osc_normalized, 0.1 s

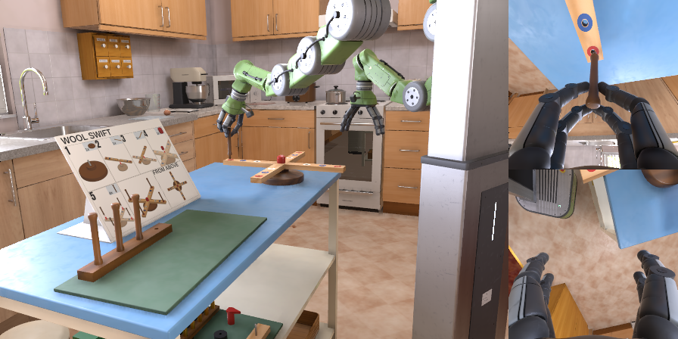R 454 -264 978, 1 3 -100, 97 23 2, 126, tips 18 -74 147, 18 74 147, -18 74 147, -18 -74 147. L 801 129 981, 45 11 -89, -24 97 0, 8, tips 19 12 146, 18 -12 146, -18 -6 146, -18 4 146. Base. Camera -626 1009 1209, 80 -56 -22, -58 -81 -3

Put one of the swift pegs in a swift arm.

[0.000, 0.000, 0.000, 0.000, 0.000, 0.000, -1.00, 0.000, 0.000, 0.000, 0.000, 0.000, 0.000, 0.000, 0.000, 0.000, 0.000, 0.000, 0.000, -0.002, -0.005, -0.001, 0.000, 0.000, 0.000, 1.00, 0.000, 0.000, 0.000, 0.000, 0.000, 0.000, 0.000, 0.000, 0.000, 0.000, 0.000, 0.000, 0.000, 0.000, 0.000]
